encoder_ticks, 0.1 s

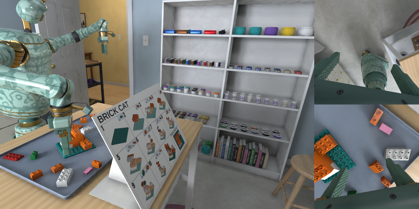R joints 71 89 -73 78 -115 94 -48, 384 -636 86, 0 1 -100, 14 -99 -1, 79. L joints 123 60 -90 95 158 -140 105, 479 352 323, -1 0 -100, 23 -97 0, 110. Torso joints 282. Base. Camera 568 -1284 462, 20 92 -34, 98 -20 2
2851,3064,1219,2939,734,3112,1506,79,3449,2726,1018,3132,3846,458,3241,110,282,0,0,2048

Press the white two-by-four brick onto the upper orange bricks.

2842,3013,1225,2768,743,3107,1463,79,3449,2726,1018,3131,3846,458,3241,110,282,0,0,2048
